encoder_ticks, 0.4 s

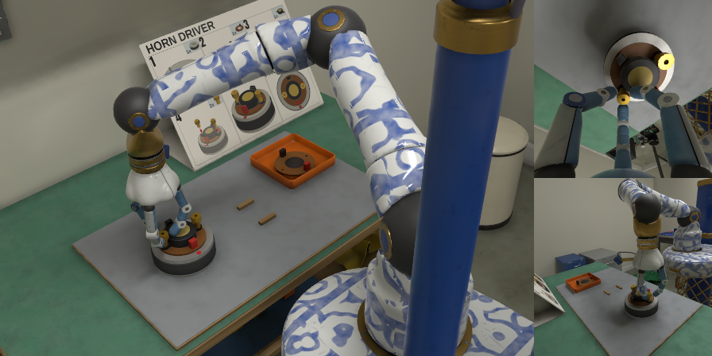R joints 31 63 74 100 -65 72 -132, 516 130 89, 0 0 -100, -97 -24 0, 24, tips 0 -20 146, 17 10 147, -18 10 147. Torso joints 527. Base. Camera -289 537 834, 63 -51 -59, -66 -75 -5
2402,2769,2896,3191,1306,2865,543,24,0,-20,146,17,10,147,-18,10,147,527,0,0,2048

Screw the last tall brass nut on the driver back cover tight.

2403,2768,2894,3193,1307,2862,549,15,0,-16,147,12,7,147,-13,7,147,527,0,0,2048
